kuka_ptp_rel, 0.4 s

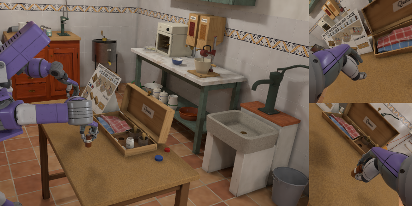R joints 132 40 -115 129 49 -64 87, 461 -63 113, 0 0 -100, 96 27 0, 23, tips 15 26 124, 24 64 125, 5 64 125, -10 43 56. L joints 120 80 -90 112 59 -72 61, 515 393 173, 0 0 -100, -92 -40 0, 36, tips 15 -21 124, 21 -72 126, 4 -72 126, -12 -73 121. Torso joints 412. Base. Camera -17 -1446 877, 49 80 -35, 86 -50 8

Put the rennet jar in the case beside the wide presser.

R: PTP_REL {A1 -0.29, A2 -0.36, A3 -0.08, A4 -1.30, A5 0.40, A6 0.74, A7 -0.72}
R: GRIP(8.4)
L: PTP_REL {A1 -0.26, A2 -0.94, A3 -0.20, A4 -1.37, A5 0.06, A6 0.36, A7 -0.30}
L: GRIP(35.7)
SET_base({forward 16.4, left 0.9, turn_left 0.00})
